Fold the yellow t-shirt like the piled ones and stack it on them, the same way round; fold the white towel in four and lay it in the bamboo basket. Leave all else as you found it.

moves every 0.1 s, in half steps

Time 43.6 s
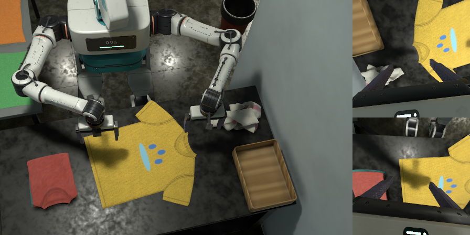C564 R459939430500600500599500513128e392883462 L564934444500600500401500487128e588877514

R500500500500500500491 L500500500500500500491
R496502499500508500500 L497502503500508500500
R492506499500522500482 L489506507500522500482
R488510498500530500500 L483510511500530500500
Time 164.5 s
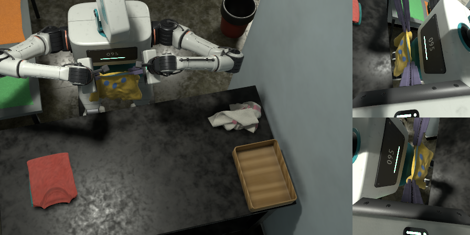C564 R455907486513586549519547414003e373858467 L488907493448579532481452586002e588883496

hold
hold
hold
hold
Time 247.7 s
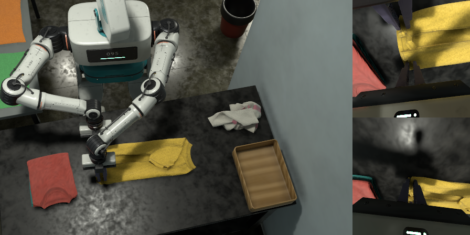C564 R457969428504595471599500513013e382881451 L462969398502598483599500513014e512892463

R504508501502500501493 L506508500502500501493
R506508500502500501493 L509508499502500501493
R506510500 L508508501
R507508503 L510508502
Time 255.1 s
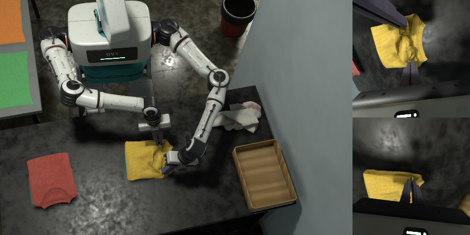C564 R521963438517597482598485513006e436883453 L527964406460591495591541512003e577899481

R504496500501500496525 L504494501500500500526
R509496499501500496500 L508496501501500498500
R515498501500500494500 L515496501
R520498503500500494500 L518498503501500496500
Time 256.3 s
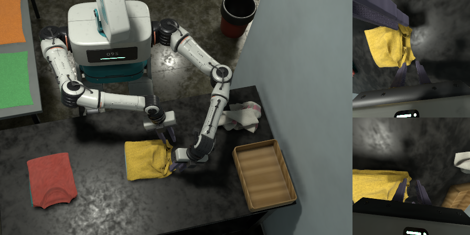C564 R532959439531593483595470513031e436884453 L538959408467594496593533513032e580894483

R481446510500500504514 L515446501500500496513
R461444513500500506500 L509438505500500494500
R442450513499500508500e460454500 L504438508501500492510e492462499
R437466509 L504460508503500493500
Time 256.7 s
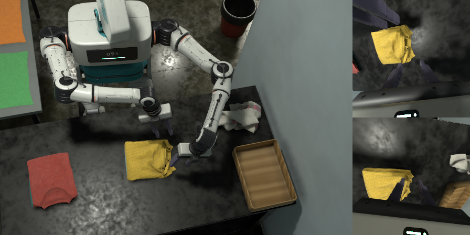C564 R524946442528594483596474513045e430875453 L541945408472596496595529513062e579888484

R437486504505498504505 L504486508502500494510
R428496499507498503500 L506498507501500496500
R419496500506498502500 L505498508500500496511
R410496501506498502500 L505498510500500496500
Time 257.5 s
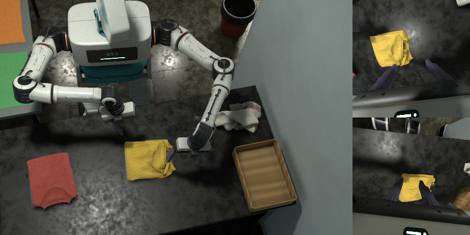C564 R486944443526596490596475513055e393874451 L543943413479598497597521513103e580885486

R402504500507498503500e409510520 L501498513500500496500
R407508497 L498500510500500496500
R415510498505500504503 L498500510501500496500
R426510498 L499500508
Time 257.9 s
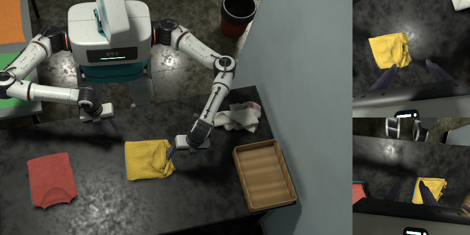C564 R466945442525597494596475513055e374877456 L543942415482598498597518514103e581884487

R439508497 L497498507
R467504498
hold
R500500500
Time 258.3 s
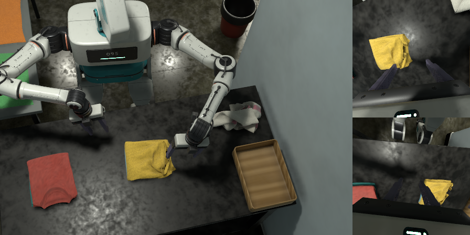C564 R457946442525597495596476513058e367879459 L543942417482598498597518513103e582884487

hold
hold
hold
L484502496500500496484
L469504491498500493468
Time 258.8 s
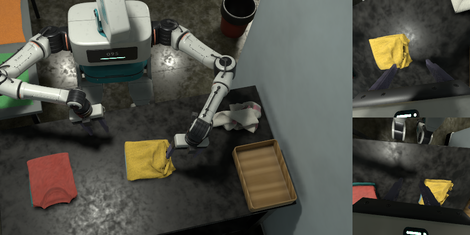C564 R457946442524597495596476513058e367879459 L542942416484599498598517514103e581884487

L459504489497500490500
L455506488499500491460
L448506485499500491471
L444510484498500493475e462492471
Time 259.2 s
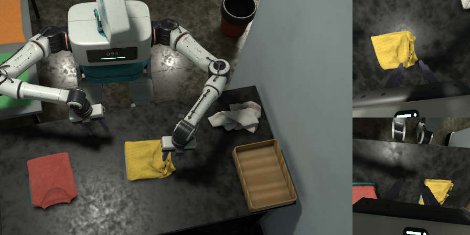C564 R457946442524597495596476513058e367879459 L533943414490599497599511513055e575883481

L445514482496502492500e458490469
L446516480497500490484
L444522479499500491500
L448530480498500493491
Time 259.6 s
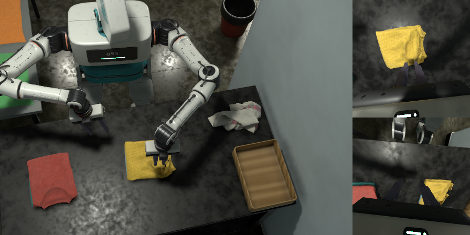C564 R457946442524597495596477513058e367879459 L521947410496600495599504513022e564882474

L456536481496500492500
L462540482496500492500
L472544483498500493500
L483548489498500493500e473516486
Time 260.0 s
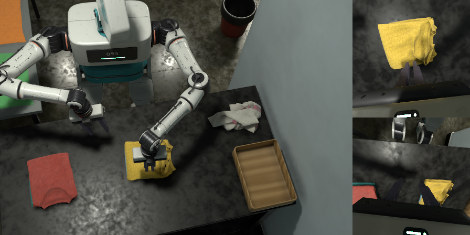C564 R457946442524597495596476513058e367879459 L510956405503600494599498513013e555886468

L491544495e488512493
L494536498
L498520499
hold
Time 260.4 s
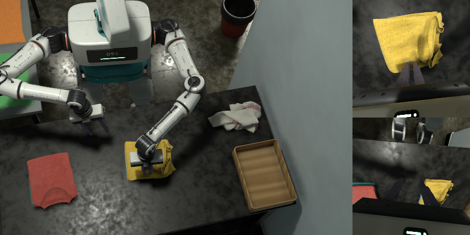C564 R457946442524597495596476513058e367879459 L509964404505600493599496513013e553888467

L500500500
hold
hold
L500504500
L500506500
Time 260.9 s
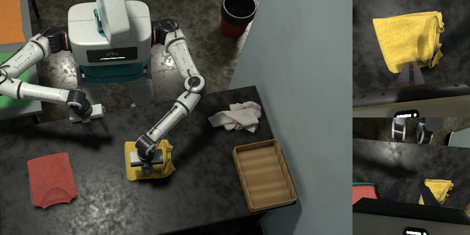C564 R457946442524597495596476513058e367879459 L509964404505600493599496513013e553888467

hold
L500504500
hold
hold
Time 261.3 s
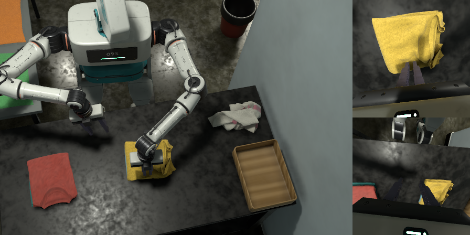C564 R457946442524597495596476513058e367879459 L509965404505600493599496513013e553889467

hold
L500502500500500500510
hold
hold
hold
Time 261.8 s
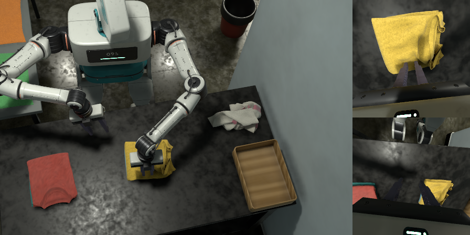C564 R457946442524597495596476513058e367879459 L509965404505600493599496513023e553889467

L502498501500500500510
L506500500
L508502501500500500510
L510502502
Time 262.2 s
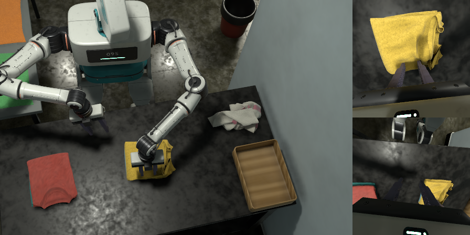C564 R457946442524597495596476513058e367879459 L510965404505600493599496513043e554889467

L512500502500500500510
L513502500
L511502500500500500510
L510502502
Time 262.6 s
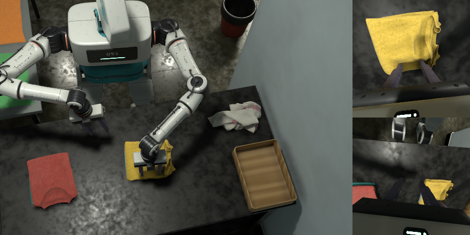C564 R457946442524597495596476513058e367879459 L512966405505600493599496513062e555889468

L512500502500500500510
L512502502
L510502502500500500510
L510502502
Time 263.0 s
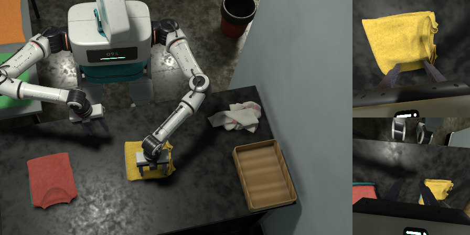C564 R457946442524597495596476513058e367879459 L515966405505600493599496513083e558889469

L513502500500500500510
L513502500
L510502502500500500510
L512502502
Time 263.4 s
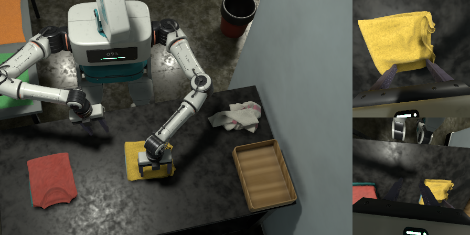C564 R457946442524597495596476513058e367879459 L517966405505600493599496513102e559890470

L512502502
L513502500
L511502500
hold
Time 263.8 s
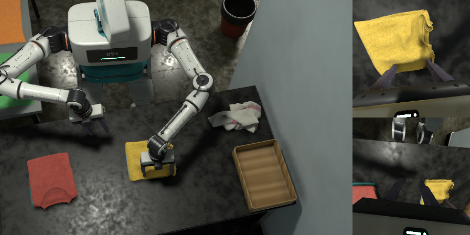C564 R457946442524597495596476513058e367879459 L520967406504600493599496513103e561890470

L502500501
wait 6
L500502500500500500513
hold
hold
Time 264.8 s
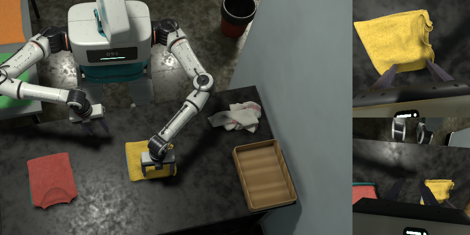C564 R457946442524597495596476513058e367879459 L520967406504600493599497513109e561890470

hold
L502500501500500500512
L506500500
L510500502
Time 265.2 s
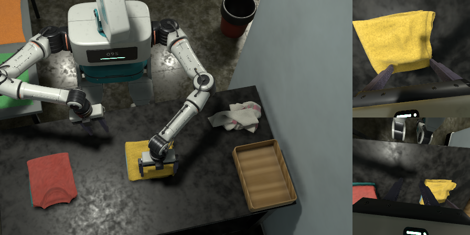C564 R457946442524597495596476513058e367879459 L521967406504600493599497513128e562890471

L514500503
L515498501
L511496500
L504492500
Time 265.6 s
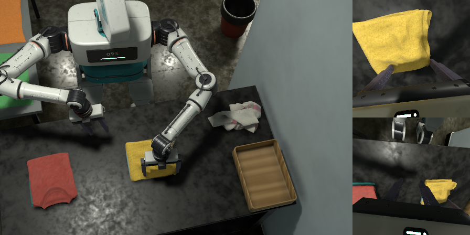C564 R457946442524597495596476513058e367879459 L523966406504600493599497513128e564890472

L502484501
L502474501
L499464504
L492460510502500501492
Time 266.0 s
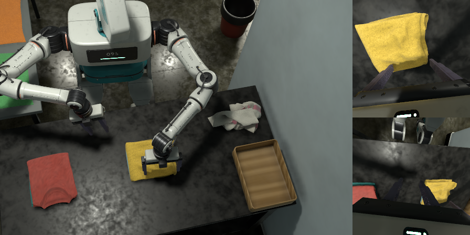C564 R457946442524597495596476513058e367879459 L524962406504600493599497513128e564888472

L481468516504500501500
L470478523506500502484
L459484530506500502500e490484498
L453486534505500504493
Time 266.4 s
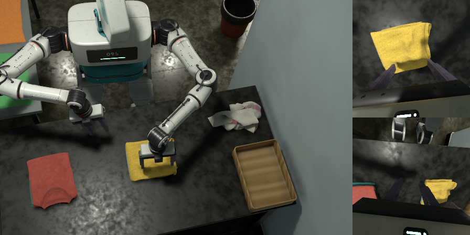C564 R457946442524597495596476513058e367879459 L518955411503600496599498513112e563884472

L451492535505500504500
L451500533505500504500
L457506529506500502500
L468510524
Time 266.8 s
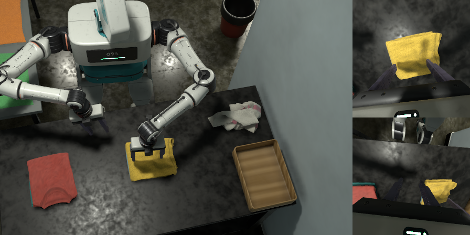C564 R457946442524597495596476513058e367879459 L507954419501600500599499513105e561884471

L482508513
hold
hold
hold
R478500501505496493500 L502504501
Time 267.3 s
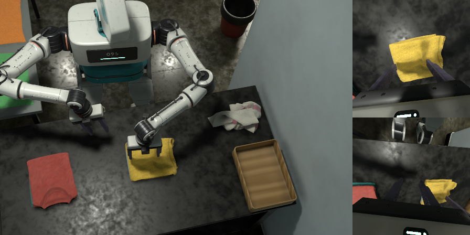C564 R457946442524597495596476513058e367879459 L505955420501600500599499513105e560884471

R457500501511494489500 L502508501499498502500
R440502501513496488500 L500510500
R433504503512496490500e435526548 L502510501500498500500
R426506504512494490500e434524557 L502512501
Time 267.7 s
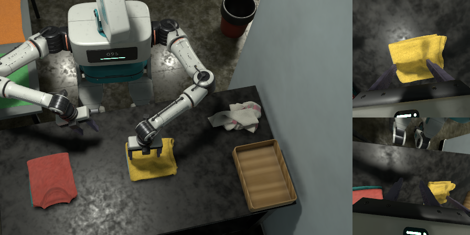C564 R445946443533594504593467514058e353885468 L505957420500600500599500514105e561885471

R421506507511494487500 L502514501500498500500
R418510508513496488500 L501514503
R418512508512496490500 L501514503500498500500
R419514511512494490500 L502514501
